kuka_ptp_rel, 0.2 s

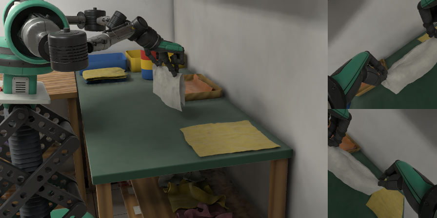R joints 61 86 -52 135 51 -54 52, 488 -247 191, 24 4 -97, 96 14 24, 0, tips 14 41 126, 18 52 126, 6 45 63, -10 43 56, -22 42 51. L joints 91 21 -85 115 33 -88 83, 496 -65 190, 26 -5 -96, -95 14 -26, 0, tips 14 -37 123, 21 -45 124, 4 -49 125, -13 -47 122, -28 -49 109. Torso joints 222. Base. Camera -44 -1598 533, 32 89 -31, 94 -35 -4

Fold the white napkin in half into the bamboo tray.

R: PTP_REL {A1 0.01, A2 -0.10, A3 -0.01, A4 -0.06, A5 -0.02, A6 -0.06, A7 -0.03}
R: GRIP(0.6)
L: PTP_REL {A1 -0.01, A2 0.03, A3 0.00, A4 -0.03, A5 0.01, A6 0.06, A7 -0.03}
SET_base({forward 0.7, left 6.2, turn_left 2.30})
